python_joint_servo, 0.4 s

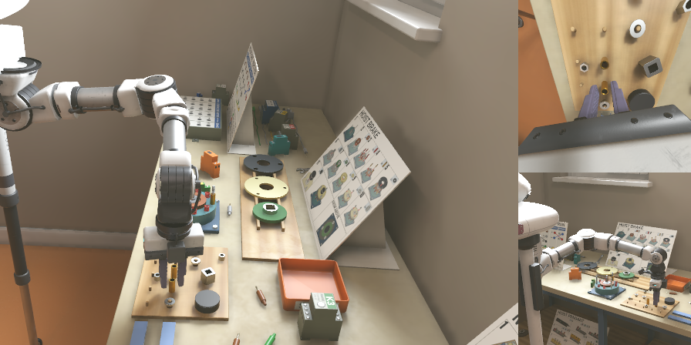R joints 3 102 99 84 77 82 -7, 655 -406 38, 0 0 -100, 98 20 0, 23. Torso joints 607. Base. Camera 692 -1167 684, 13 88 -45, 99 -9 11
arm.servo_j([0.049, 1.774, 1.736, 1.474, 1.350, 1.429, -0.123])
arm.gripper.move(0.023)
torso.move(0.607)
base.move(0.000, 0.000, 0.000)

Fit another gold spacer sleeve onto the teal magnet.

arm.servo_j([0.050, 1.772, 1.738, 1.474, 1.352, 1.426, -0.124])
arm.gripper.move(0.010)
